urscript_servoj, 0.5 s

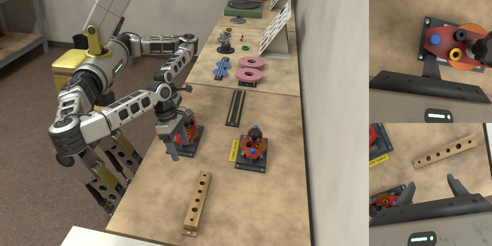R joints 110 71 -97 124 -96 87 64, 415 -292 953, 33 -6 -94, -19 -98 0, 80. L joints 89 23 -98 127 -115 88 103, 348 34 838, 33 -2 -94, -6 -100 0, 0. Torso joints 324. Base. Camera 581 -1146 1639, -15 82 -56, 98 18 1
servoj([1.9144, 1.2366, -1.6925, 2.1687, -1.6750, 1.5249, 1.1128]) # right
rq_move(69) # right
servoj([1.5510, 0.3992, -1.7181, 2.2176, -2.0140, 1.5321, 1.7939]) # left
rq_move(255) # left
set_torso([0.324])
set_base([0.000, 0.000, 0.0000])

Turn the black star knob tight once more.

servoj([1.9049, 1.2392, -1.6987, 2.1725, -1.6864, 1.5146, 1.1156]) # right
servoj([1.6519, 0.3918, -1.5806, 2.2083, -1.8087, 1.6202, 1.8585]) # left
set_torso([0.329])
set_base([0.000, 0.000, 0.0007])
